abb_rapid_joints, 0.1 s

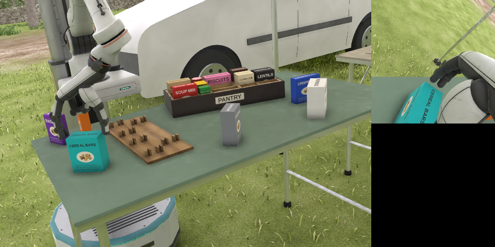R joints 7 41 80 -61 98 102, 626 -194 124, 0 0 -100, -61 -79 0, 111, tips 21 0 177, 34 132 178, 9 132 178, -14 57 93, -30 55 85. Torso joints 516. Base. Camera 1697 -414 491, -83 43 -34, 50 86 -12
MoveAbsJ [7.0,41.3,79.9,-61.0,97.5,102.3], vmax, fine, tool0;
g_MoveTo 110.7;
Set_thumb [21.4,0.2,176.8];
Set_index [33.6,132.1,178.1];
Set_middle [9.1,132.2,178.4];
Set_ring [-13.7,57.1,93.4];
Set_little [-30.1,55.2,84.6];
Set_torso [515.6];
Set_base [0.0,0.0,0.0];

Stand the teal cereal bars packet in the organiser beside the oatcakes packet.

MoveAbsJ [7.0,42.2,80.4,-60.3,95.7,103.8], vmax, fine, tool0;
g_MoveTo 102.6;
Set_thumb [21.4,8.2,177.8];
Set_index [33.6,128.1,179.1];
Set_middle [9.1,128.2,178.4];
Set_ring [-13.7,57.1,91.4];
Set_little [-30.2,56.2,82.6];
Set_base [-0.1,0.0,0.0];
